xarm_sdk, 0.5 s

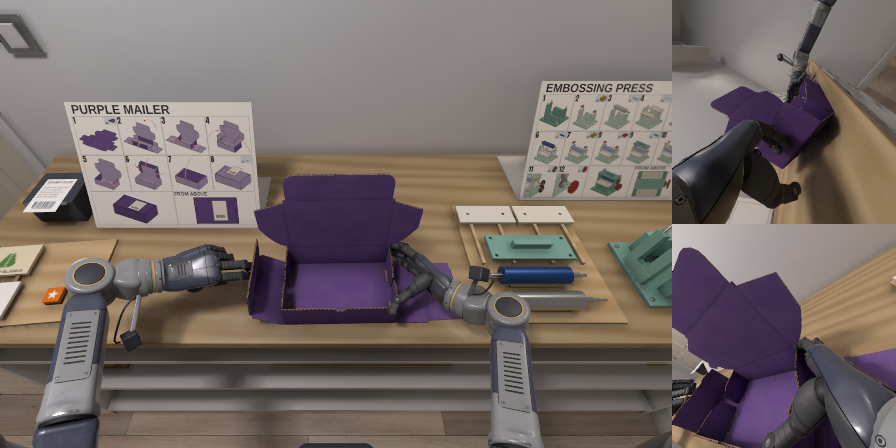R 468 -96 60, 1 96 -29, 99 -4 -10, 96, tips 18 -37 105, 21 130 107, 4 131 108, -13 131 104, -30 124 84. L 466 212 61, 45 -41 -79, -3 88 -47, 50, tips 15 -14 124, 23 -79 125, 6 -79 125, -10 -40 66, -22 -39 60. Base. Head 0 50. Camera 109 1 657, 64 0 -77, 0 -100 0
right.set_servo_cartesian([467.6, -96.4, 60.1, -160.8, -72.4, 69.3])
right.set_gripper_position(850)
right.move_thumb(17.5, -37.5, 104.8)
right.move_index(20.9, 130.1, 107.0)
right.move_middle(3.6, 130.6, 107.9)
right.move_ring(-13.0, 131.4, 104.4)
right.move_little(-30.4, 124.3, 84.3)
left.set_servo_cartesian([466.0, 211.9, 61.4, -149.3, 22.8, -164.9])
left.set_gripper_position(443)
left.move_thumb(14.9, -14.3, 124.2)
left.move_index(23.5, -79.5, 125.0)
left.move_middle(6.1, -79.2, 125.3)
left.move_ring(-9.8, -40.1, 65.8)
left.move_little(-21.6, -39.2, 59.5)
base.move(0.0, 0.0, 0.0)
head.move(0.0, 49.9)

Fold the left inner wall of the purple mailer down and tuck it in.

right.set_servo_cartesian([467.2, -95.3, 55.9, -162.1, -72.7, 70.9])
right.move_thumb(10.7, -35.6, 105.9)
right.move_index(20.2, 127.2, 109.1)
right.move_middle(4.1, 129.4, 108.2)
right.move_ring(-12.9, 131.3, 104.5)
right.move_little(-30.5, 125.5, 83.3)
left.set_servo_cartesian([467.4, 154.1, 57.4, -139.4, 19.0, -161.8])
left.set_gripper_position(446)
left.move_thumb(14.8, -14.7, 124.2)
left.move_index(23.4, -79.5, 125.0)
left.move_middle(6.1, -79.4, 125.3)
left.move_ring(-9.9, -40.1, 65.9)
left.move_little(-21.4, -39.2, 59.5)
